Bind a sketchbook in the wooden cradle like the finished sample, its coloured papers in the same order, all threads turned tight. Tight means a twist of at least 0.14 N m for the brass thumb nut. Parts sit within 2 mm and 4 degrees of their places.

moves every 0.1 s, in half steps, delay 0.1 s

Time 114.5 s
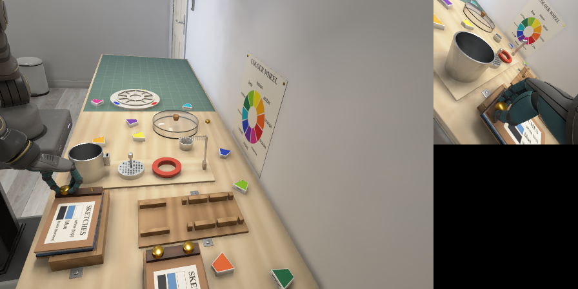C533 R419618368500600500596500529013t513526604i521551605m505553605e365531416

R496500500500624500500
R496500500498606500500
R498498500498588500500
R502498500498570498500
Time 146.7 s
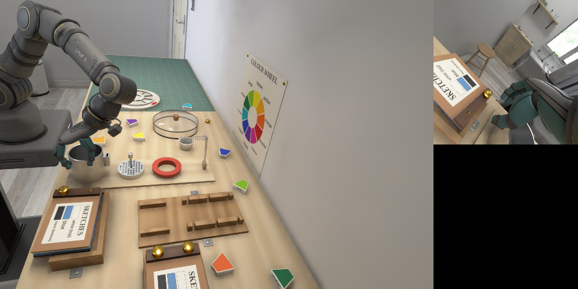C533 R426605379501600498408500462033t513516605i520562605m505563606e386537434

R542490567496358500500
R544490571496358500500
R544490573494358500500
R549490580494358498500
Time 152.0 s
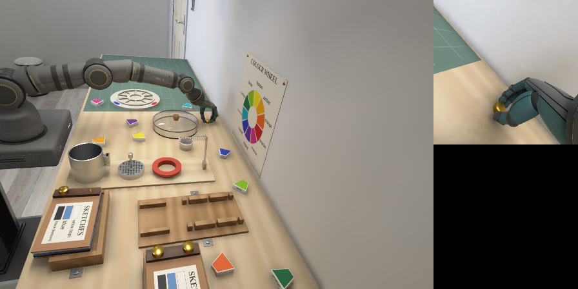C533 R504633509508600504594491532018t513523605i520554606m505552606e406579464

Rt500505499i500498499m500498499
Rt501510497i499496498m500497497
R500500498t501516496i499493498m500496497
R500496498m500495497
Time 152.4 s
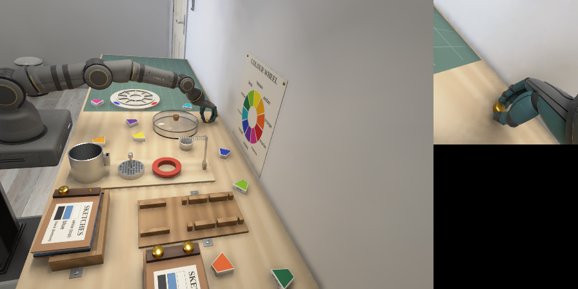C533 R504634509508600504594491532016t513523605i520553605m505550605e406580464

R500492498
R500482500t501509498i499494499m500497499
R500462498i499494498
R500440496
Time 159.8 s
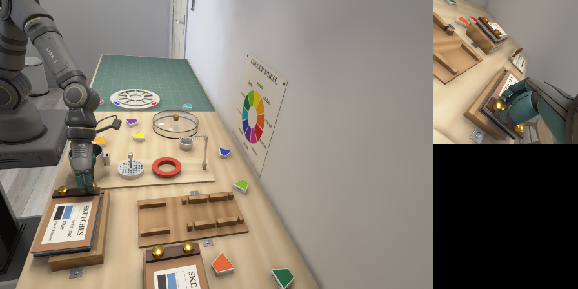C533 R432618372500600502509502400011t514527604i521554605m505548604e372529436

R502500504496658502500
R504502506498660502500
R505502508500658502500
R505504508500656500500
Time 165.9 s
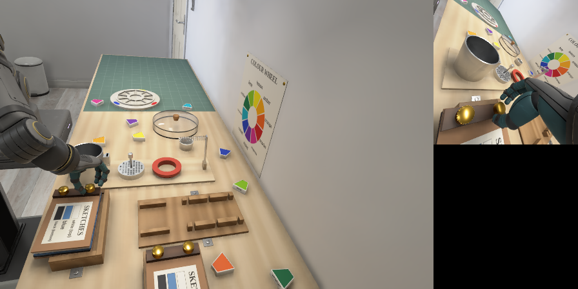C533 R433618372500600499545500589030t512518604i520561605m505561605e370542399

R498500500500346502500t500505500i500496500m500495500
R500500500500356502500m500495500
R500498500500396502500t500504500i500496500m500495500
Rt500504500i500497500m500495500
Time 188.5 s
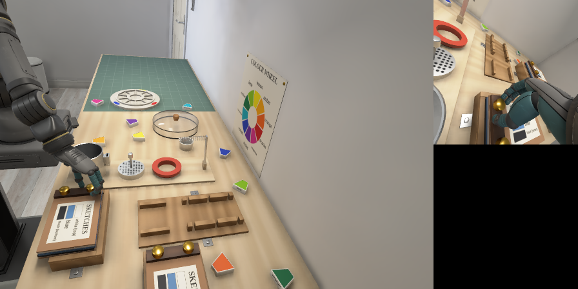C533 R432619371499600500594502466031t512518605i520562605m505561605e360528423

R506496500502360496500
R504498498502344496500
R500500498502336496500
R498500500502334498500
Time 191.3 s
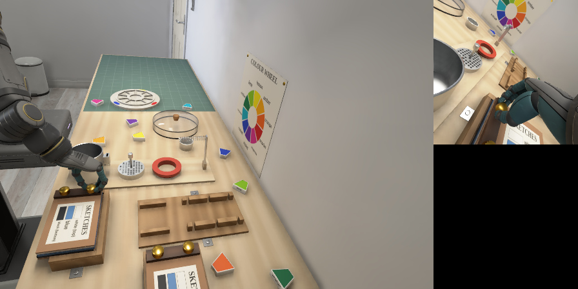C533 R433619372499600501600501502013t512525604i520550605m505553605e362531414

R498498498498598500500
R500498500498586500500
R502498500498578498500
R504498502500572498500t502513496i499496499m499493497
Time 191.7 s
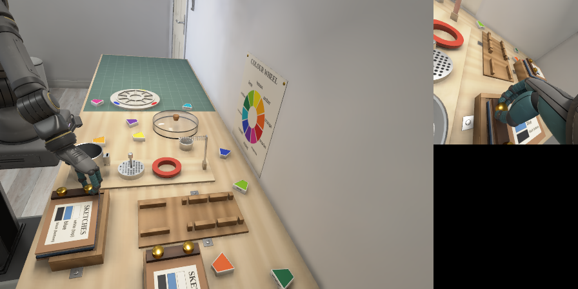C533 R432619372498600501587502450013t512526604i520550605m505553605e361527424

R506498502500572498500t502514496i499495499m499492497
R506498502500574498500t502515495i499495498m500491496
R504496500498578500500
R504496500496590500500
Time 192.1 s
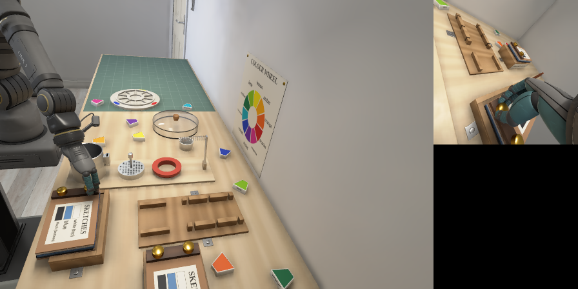C533 R432619372500600502562502421013t512526604i520550605m505553605e364527431

R504496498496616500500
R504496498496642500500
R502494498496658500500
R500496500496666502500
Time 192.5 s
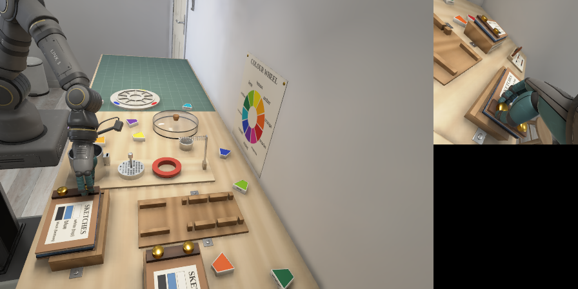C533 R433619372501600501505501400013t512526604i520550605m506553605e374530438

R500498504498668502500
R502502506500668502500t504515495
R503504508500666500500t508515496
R503504508502666500500
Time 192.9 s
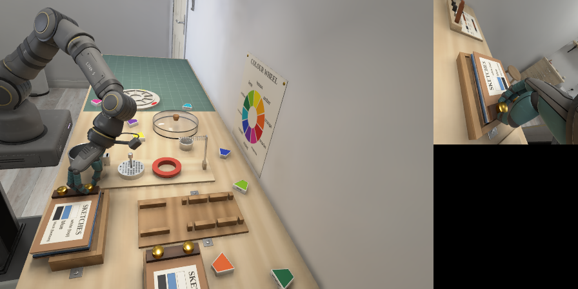C533 R432618371501600499425500433013t505526603i520551605m506554605e392543441

R504502506502666500500t514514496i498492497m498489495
R506502502502646500500t509506499i499495499m499495498
R508502499502602502500t502497501i500498500m501503501
R504502498502558502500t498495501i500499500m501506502
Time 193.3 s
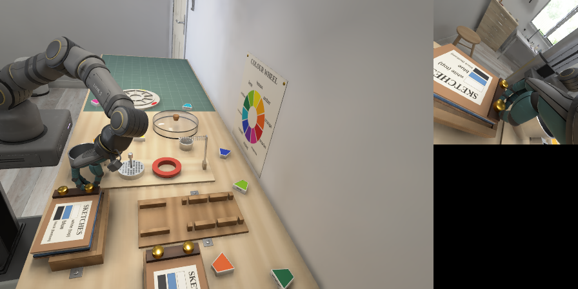C533 R433618372501600499401501511009t506530603i521554606m505549604e403558428

Rt498495500i500499499m501505501
Rt499496500i499500499m500504500
Rt500496500i500502499m500504500
R500500500t503493501i500506500m500506500
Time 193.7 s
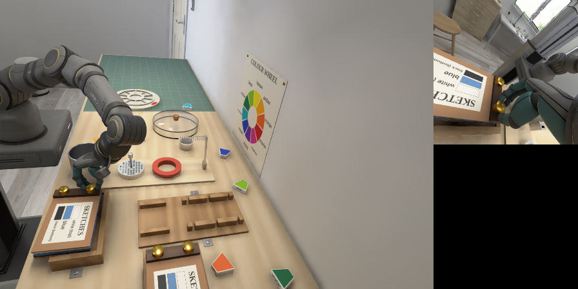C533 R433618372500600499404500528017t504525603i521555605m506555605e404562422

Rt505494501i499506500
Rt506495501
Rt505498500
R500498498500478500500t504499500m499500500
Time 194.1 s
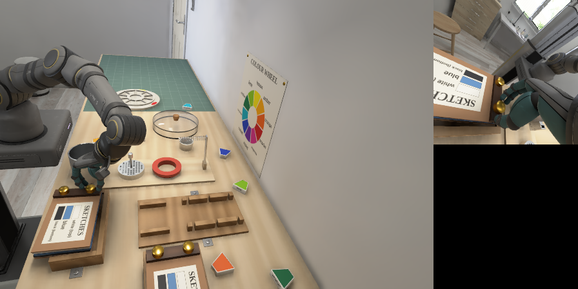C533 R433619372500600500404500528029t510519604i520561605m506561605e404562422

R498498494500432500500
R498496494500386500500
R498496496500354500500
R498496498500340502500
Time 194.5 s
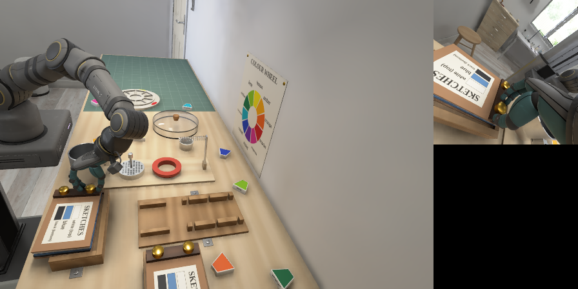C533 R433618371501600500400501493030t512518604i520561605m505561605e403558427

R500498500500334502500
R500498502500332502500e398394555
R500500502500330502500
R500502504500330502500
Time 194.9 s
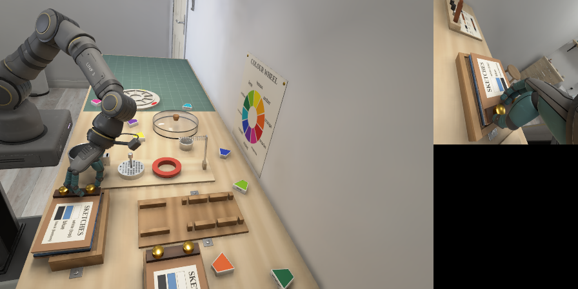C533 R432618370501600500441501419030t513518604i520561605m505561605e393544440

R502504506500330500500
R503504508500344500500
R501502508500368498500
R502500506500392498500
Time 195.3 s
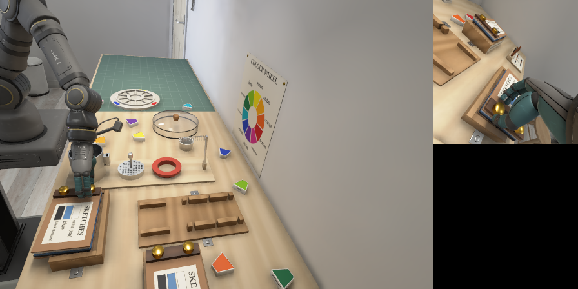C533 R432619371499600501524501403030t513518604i520561605m505561605e375530438

R502498502500408498500
R500496498498418498500
R500496496498424498500
R500496496498426498500
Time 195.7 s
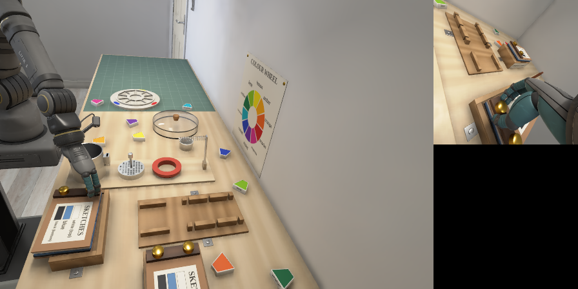C533 R432619372499600502568502427030t513518604i520561605m505561605e365527431

R500496498498422498500
R502496500498416498500i501498500
R504494500500410496500
R506496502500392496500i501496500
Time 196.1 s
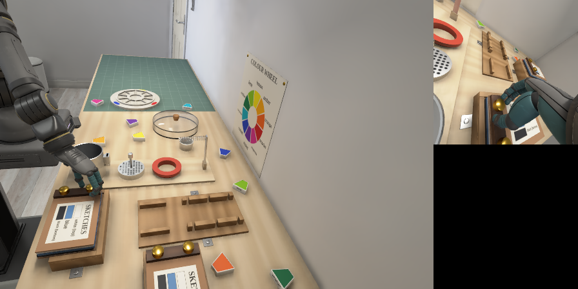C533 R432619371499600500592501460032t513518604i519563605m505561605e360527423

R508496505502368498500i501495500
R504496502500350498500i500498500
R502498498502338498500
R498500498502336498500i500501500
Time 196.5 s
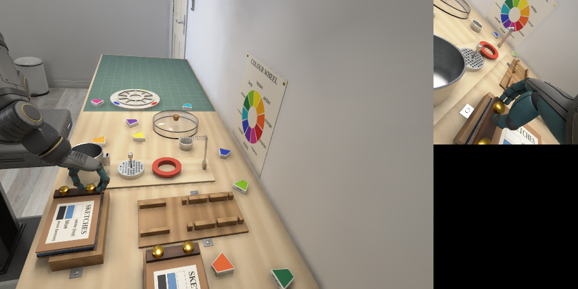C533 R433618371499600500596501528029t513518604i520559605m505561605e362531413

R498502498502334498500
R496502500502334500500
R498502500500334502500i500498500m500499500
R498500500500334502500t500504500i500495500m500495500
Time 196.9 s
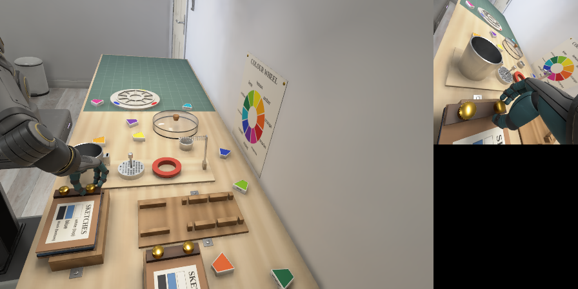C533 R433618371501600500539500592030t513518604i520560605m505561605e371543398

R498500498500336502500i500494500
R500498500502370502500i500494500m500495500
R500498500502420502500t500503501i500494500m500498500
R500498500500462502500t500503501i500500499m500501500
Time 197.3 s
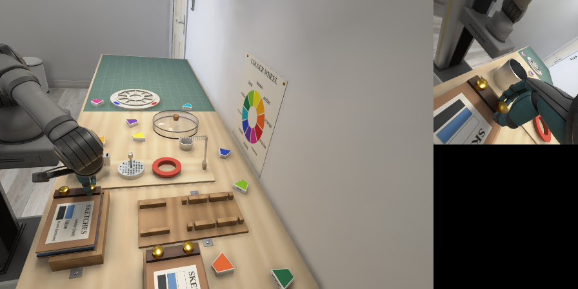C533 R433618371500600500460500592021t513522604i520555606m505556605e383557394

R500498500t500504500i500501499
Rt500506500m500501500
Rt500506500
R500500502500502500500t500502499m500499499
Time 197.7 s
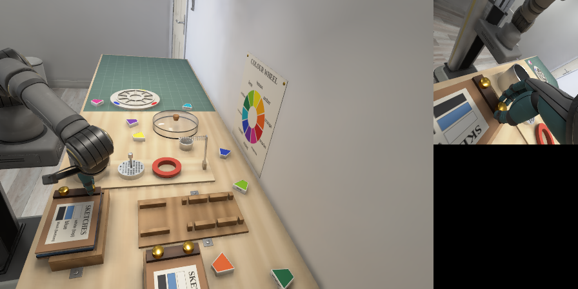C533 R433618371500600500451500587018t513525605i520555605m505557605e386559394

R500500502500536500500t500508497i499497499m500496498
R500500504500582500500t501514495i499494499m500493498
R500498502500624500500t501516494i499493498m500493498
R500498502500650500500t502514495m500493498
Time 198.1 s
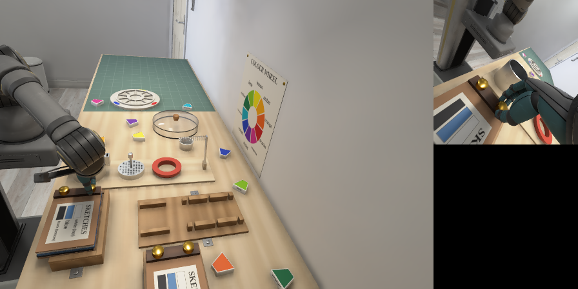C533 R433618371500600500471500596015t512527604i520554605m505556605e384558394

R502498502500660500500t502511497i499495499m500494498
R502496502500664500500t502509497i499496499m500495498
R500496500500664500500t502510497m500494498
R500498500500664500500t502512496i499494499
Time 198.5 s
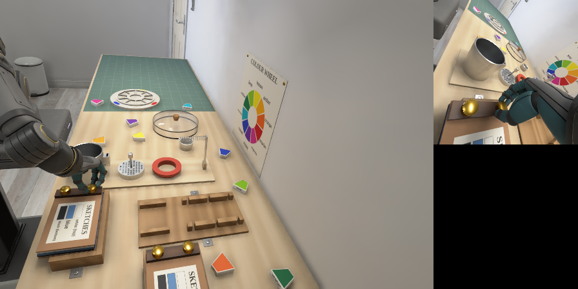C533 R433618372500600499552501585015t513527604i520554605m506556605e372545397

R500498500500664500500t501515495i499494498m499493497
R498500500500664500500
R498500498500650498500
R498500498498632498500m500494498
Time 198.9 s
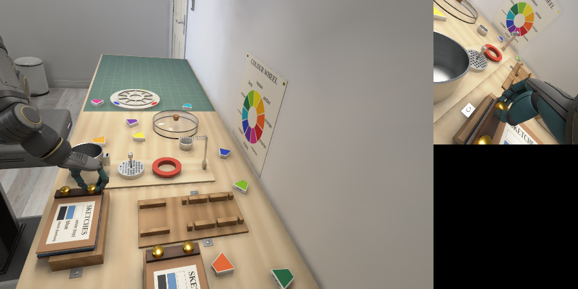C533 R433619372499600500599501515014t513527604i520553605m505555604e363532411

R496498498498614500500
R498498498498600500500
R502496498498586498500t502511497i499495499
R504496500498576496500t501509497i499496499m500495498
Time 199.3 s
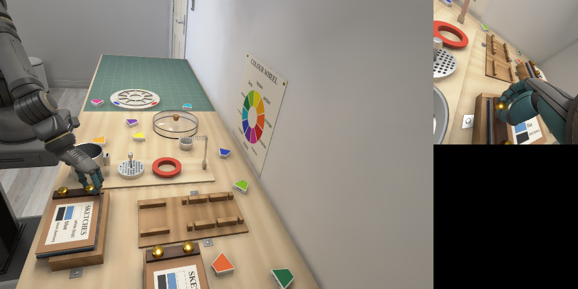C533 R432619372498600500589502455014t513528604i520553604m505555605e360527423

R506496500500572496500
R506498500500572496500
R504496500500574498500t501510497
R504496498498586500500t502512497i499495499m499494498
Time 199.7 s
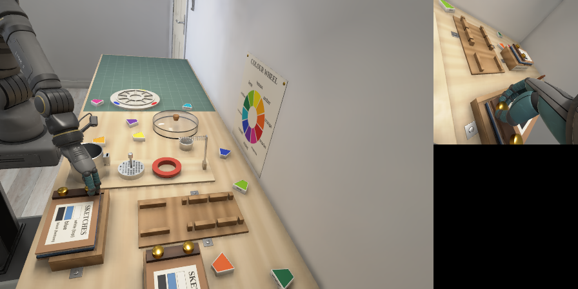C533 R432619372500600502565501424014t512527604i520553605m505555605e363527430

R502496498496612500500t503513496m499493498
R502496496496636500500t503514495i499494498m500492497
R502494498494654500500t502512496i499495499m500493498
R504494500496660500500t502513496
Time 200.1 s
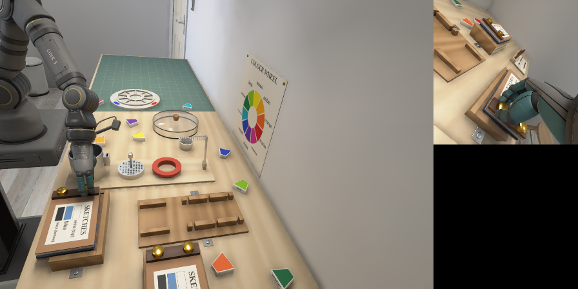C533 R432619372500600502512502401014t513527604i520552605m505555605e372530437

R502496502496664500500t502515495i499495499
R502502504498664500500
R502504506500664500500i499495498m500493497
R503506508502646500500t505509498i499497499m500495498
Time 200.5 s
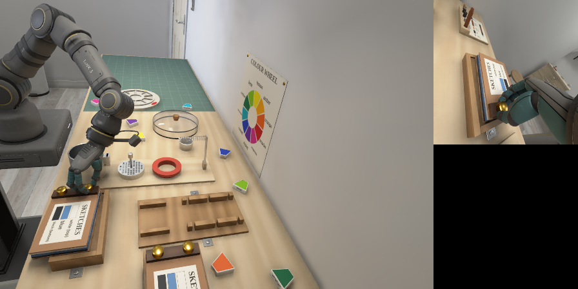C533 R433618371501600499432500427014t507528604i520552605m505556605e390541441

R504504506502606500500t505501501i500499500m500499500
R504504504502562500500t506497501i499499500m500501500
R504502504502530500500t507495501i499500499m500502500
Rt507494501i499500499m500503500
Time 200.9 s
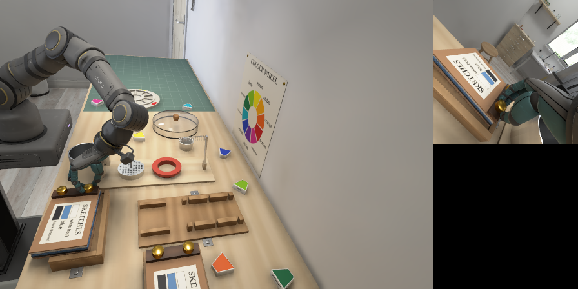C533 R432618372500600499404499473014t503530603i521556606m505556605e401553434

Rt507494501i499500499m500503500
Rt508489502i499503500m500505500
Rt509488502i499503500m500502500
Rt511488502i499503500
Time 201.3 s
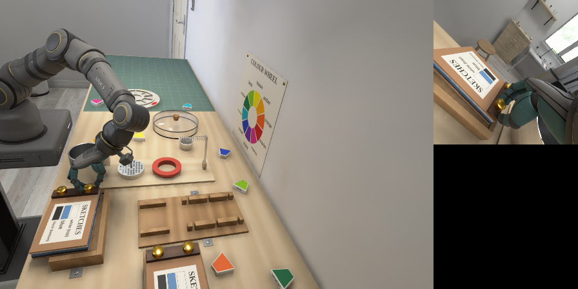C533 R433618372499600499403499477025t505523603i521560605m505561605e401554433

Rt510492501
Rt503499500i499500500
Rt498503500i500499500
hold
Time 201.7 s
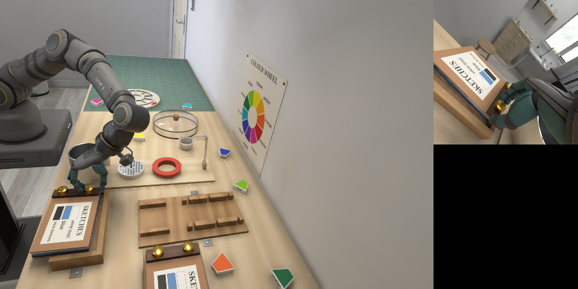C533 R433618372500600500403500477034t516514605i519562605m505561605e402554433

hold
hold
hold
R498500496500466500500t500501500
R496500494500434500500
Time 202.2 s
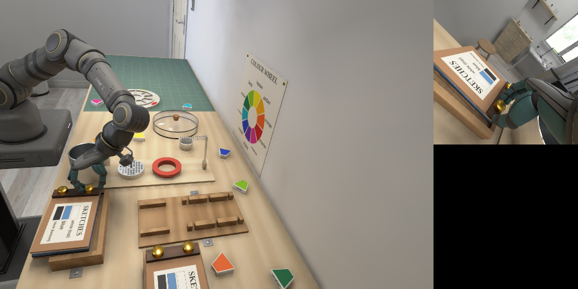C533 R433618372500600500403500476031t513517605i520561605m505561605e402554432

R496498496500406500500
R496498498500400500500t500503500i500497500m500497500
R498500500500424500500t500505500i500495500m500495500
Rt500505500i500495500m500495500
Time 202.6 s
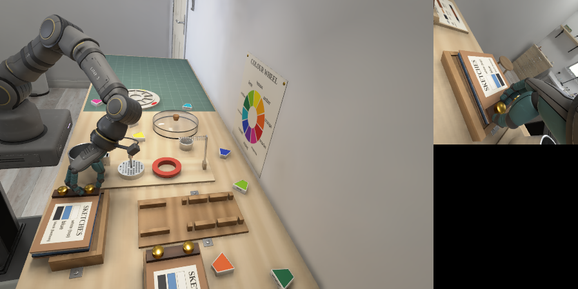C533 R432618371501600500423500436028t513519605i520559605m505559605e396547439

R502500502500478502500t500505500i500495500m500495500
Rt500505500i500495500m500495500
Rt499502500i500495500m500495500
R500500500500502500500i500499500m500499500
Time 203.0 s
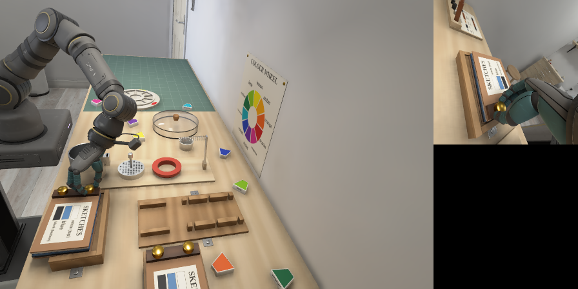C533 R432618371500600500433500426018t513524605i520554606m505554606e393543441

R500500500500500500500t501512496i499495498m500495497
Rt502522492i498490496m499491495
Rt503528488i498486495m499487494
R500498500500508500500
R502498498500544498500i498486495
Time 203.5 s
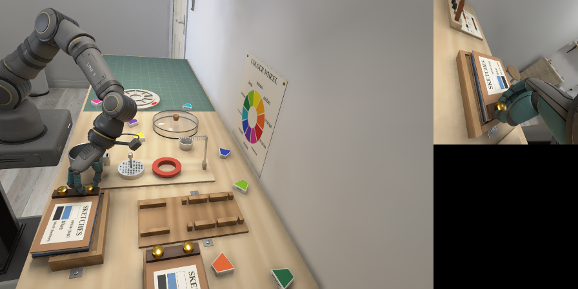C533 R432619371500600500433500426014t513526604i520553605m505552605e393543441

R504498498500584498500
R504500496500616500500t503519493i498489496m500491496
R504502498500630500500t505521492i498489496m500490495
R504502498500638500500t507523490i498488495m500488494
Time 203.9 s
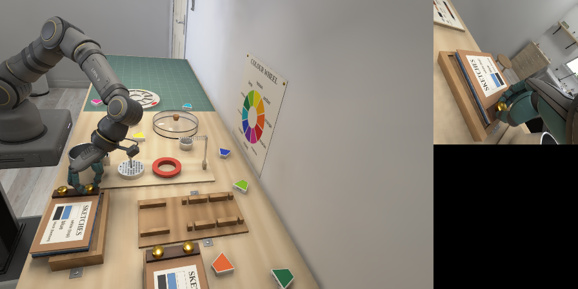C533 R432619371501600500412501452013t510527604i520552605m505553605e398549437

R502502498502634500500t508526489i497487495m499486493
R502500498502600502500t509526489m499485493
R500500500502560502500t507520493i498491497m499488495
Rt502507498i500497499m500496499
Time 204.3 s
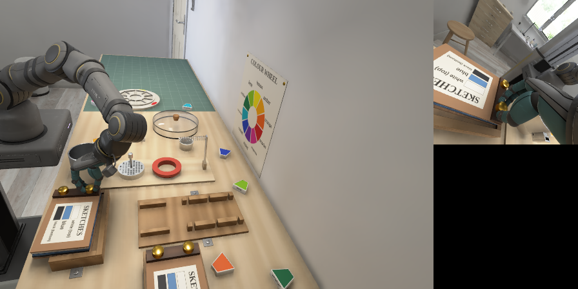C533 R433619371501600499402501519013t509527604i520551605m505554605e404561423

Rt500499500i501501500m500501500
R500498500500502500500t500499500i500502500m500501500
Rt501499500i500502500m500502500
Rt501498500i500502500m500502500
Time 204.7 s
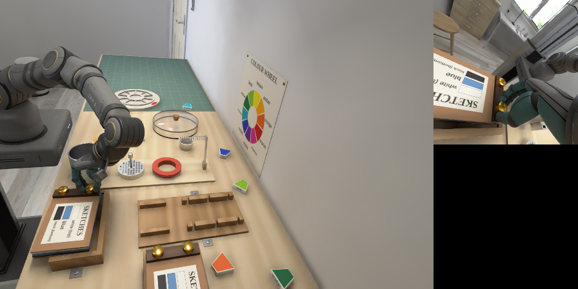C533 R433619371500600500404500529017t508525604i521553605m506556605e404562421

Rt501494500i500506500m500505500
Rt502493500i500507500m500505500
Rt503495500i499505500m500503500
hold
R500500500500494500500
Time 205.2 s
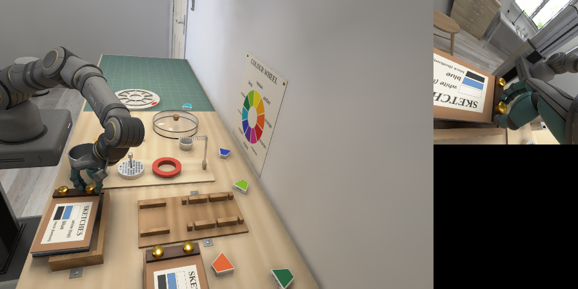C533 R433619371500600500404500529029t510518604i521560605m506561605e404562421

R500498502500458500500
R500498504500416500500
R500496504500384500500
R498496504500366500500
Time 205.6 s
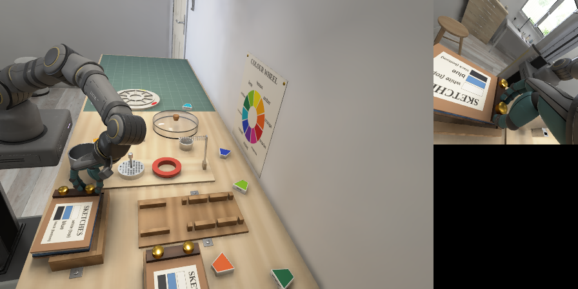C533 R433619371500600500401500513030t512518604i520560605m506561605e404560425

R498496502500360502500e443412583
R498498502500364502500t501502501i500498501m499497500
R500500504500400502500t501505501i500496501m499495500
R500502504500440502500t501505500i500495500m500495500
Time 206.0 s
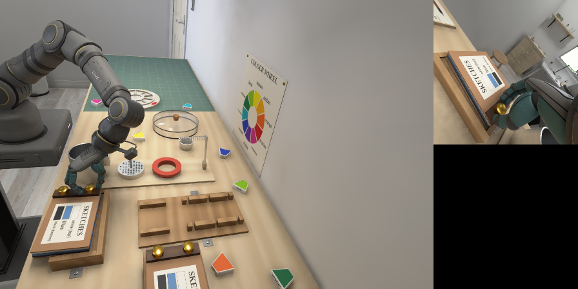C533 R432618371501600500416501445029t512518604i520560605m506560605e397548438

Rt500506500i500493500m500495500
R500500500500488500500t500505500i500493500m500495500
R500500500500496500500t500502500i500494500m500494500
R500500500500500500500t500499500i500499500m500494500
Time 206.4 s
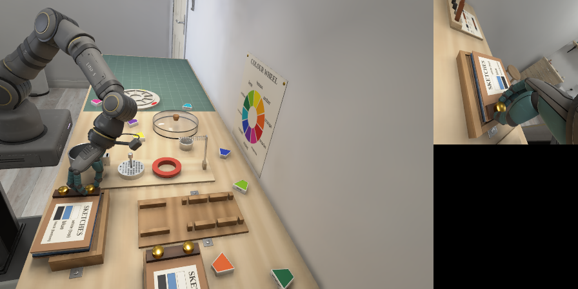C533 R432619371500600500433500425018t513523605i520554606m505554606e393543440

Rt500504499i500496499m500499499
R502500500500500500500t501515496i499492497m500496497
Rt502523492i498488495m499492495
R502498500500510500500t502523492i498488496m499491496
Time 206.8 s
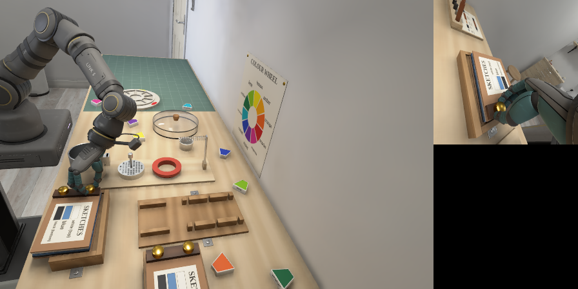C533 R432619371500600500434500425015t513524605i521552606m505552605e393543440

R502498498498548500500
R502498498498592500500i497487496
R504500496500626500500m500491496
R504500498500646500500t507524491i497487495m500489495
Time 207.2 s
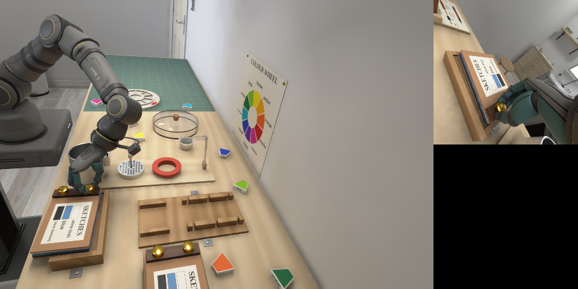C533 R432619371500600499416500446013t508526604i521550606m505552605e396547439

R502502498500652500500t510526490i497487495m500487494
R500500500502648500500t512528488i497487494m500485493
R500500500502610500500
R502500500502568500500t510521492i497490496m500488495
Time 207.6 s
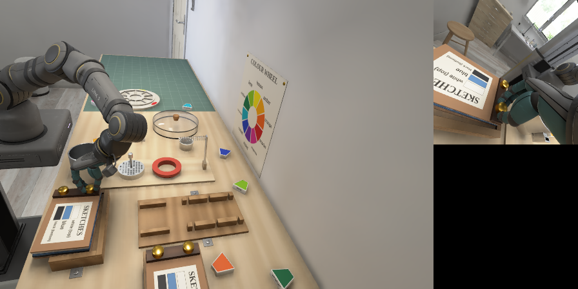C533 R433619371500600499402500521011t507527604i521549605m505553605e404560425

Rt503507498i499497499m499496498
R502500500500512500500t500499500i500501500m499500500
Rt500498500i500501500m499501500
R502498500500500500500t501498500i500502500m500501500
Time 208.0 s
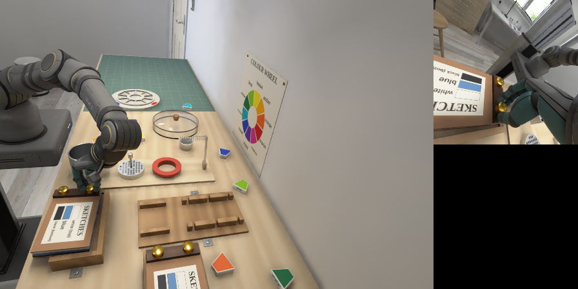C533 R433619371500600500408500540014t505525604i521550605m505555606e404564419

Rt501498500i500502500m500502500
R500500500t502495500i500507500m500505500
Rt504493500i499511499m500508499
Rt505495500
Rt504497501i499504500m500503500
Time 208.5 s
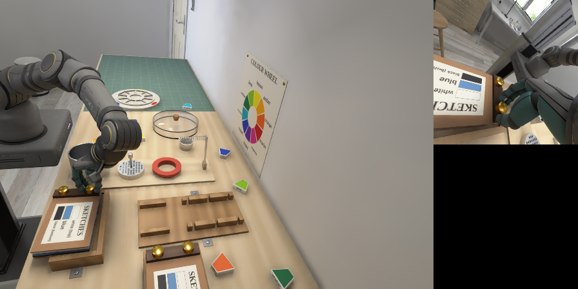C533 R433619371500600500408500540025t507521604i521557605m505560605e404564418

R500498500500492500500t503499500m500498500
R500498502500454500500t502500500
R500496504500408500500t501500500i500499500
R500496506500372500500
